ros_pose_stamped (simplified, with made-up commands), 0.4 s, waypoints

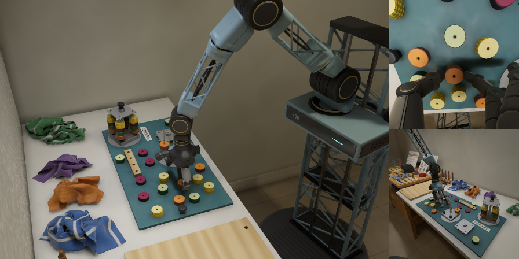R 614 -178 47, -1 -2 -100, -30 -95 2, 36, tips 0 -31 176, 30 114 165, 0 28 178, -30 115 165. Camera 1274 897 1104, -46 -70 -55, -83 55 0
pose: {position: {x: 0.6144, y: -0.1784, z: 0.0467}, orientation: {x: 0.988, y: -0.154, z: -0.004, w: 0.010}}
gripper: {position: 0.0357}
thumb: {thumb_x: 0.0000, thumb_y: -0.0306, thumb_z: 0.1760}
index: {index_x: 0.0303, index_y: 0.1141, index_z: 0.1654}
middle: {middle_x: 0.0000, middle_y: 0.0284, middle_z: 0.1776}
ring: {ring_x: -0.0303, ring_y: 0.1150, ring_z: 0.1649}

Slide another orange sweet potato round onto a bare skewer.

pose: {position: {x: 0.6140, y: -0.1785, z: 0.1380}, orientation: {x: 0.996, y: -0.086, z: -0.002, w: 0.010}}
gripper: {position: 0.0207}
thumb: {thumb_x: 0.0000, thumb_y: -0.0253, thumb_z: 0.1749}
index: {index_x: 0.0303, index_y: 0.1011, index_z: 0.1737}
middle: {middle_x: 0.0000, middle_y: 0.0207, middle_z: 0.1754}
ring: {ring_x: -0.0303, ring_y: 0.1037, ring_z: 0.1724}
